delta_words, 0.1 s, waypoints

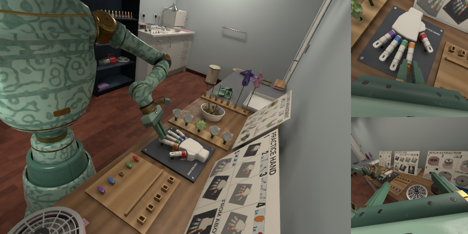R -404 211 183, 97 20 13, 14 -5 -99, 110. L 33 498 635, 57 80 -17, -30 1 -95, 13. Base. Camera 572, 9 53 84, 98 -18 0

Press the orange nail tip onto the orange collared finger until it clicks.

R right 0 L down 2 away 1 tipaway 0 close 13 B500500500
